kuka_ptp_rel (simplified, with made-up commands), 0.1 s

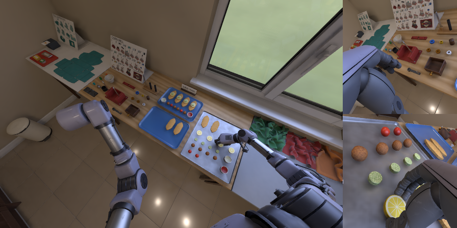R joints -23 47 84 91 -51 -85, 259 -471 19, 0 0 -100, 56 83 0, 40, tips 15 17 124, 23 71 125, 5 71 125, -11 40 64, -27 37 58. L joints 37 -18 97 -18 -96 -2, 608 166 390, 0 0 -100, -100 0 0, 96, tips 15 12 123, 26 -105 124, 5 -106 125, -16 -106 122, -40 -102 103. Torso joints 758. Base. Camera 219 -28 913, 44 -20 -88, -42 -91 0

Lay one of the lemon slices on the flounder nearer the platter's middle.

R: PTP_REL {A1 -0.67, A2 0.74, A3 0.94, A4 0.39, A5 0.43, A6 0.61}
R: GRIP(24.3)
